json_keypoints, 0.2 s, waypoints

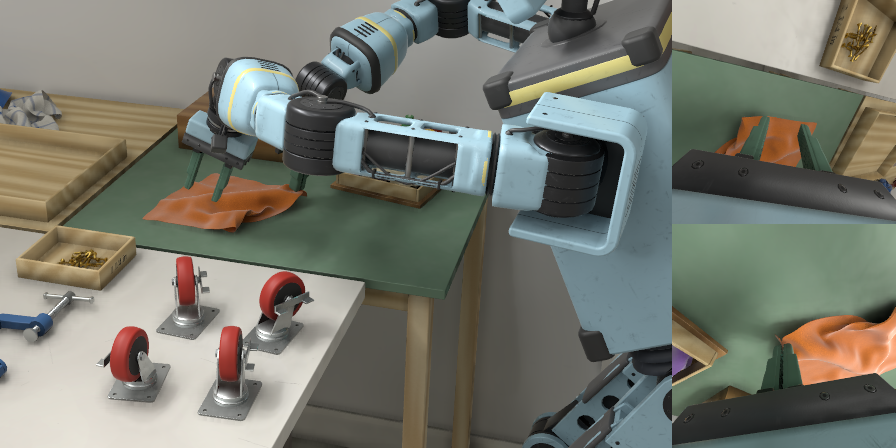R 596 -101 901, 26 -10 -96, 40 92 1, 2. L 686 93 957, 34 4 -94, 93 10 34, 41. Base. Camera -161 1634 1748, 33 -84 -44, -93 -37 1
{"right": {"points": [565.1, -89.2, 1016.1, 591.9, -110.7, 900.6, 600.5, -90.7, 900.9]}, "left": {"points": [645.4, 88.2, 1070.0, 714.6, 96.2, 967.7, 658.0, 90.3, 946.9]}, "base": [0.0, 0.0, 0.000]}

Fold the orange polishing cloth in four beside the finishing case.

{"right": {"points": [544.2, -99.0, 1018.9, 564.5, -119.0, 901.9, 572.9, -100.9, 901.9]}, "left": {"points": [645.3, 87.9, 1070.1, 714.5, 96.0, 967.8, 657.9, 90.0, 947.0]}}
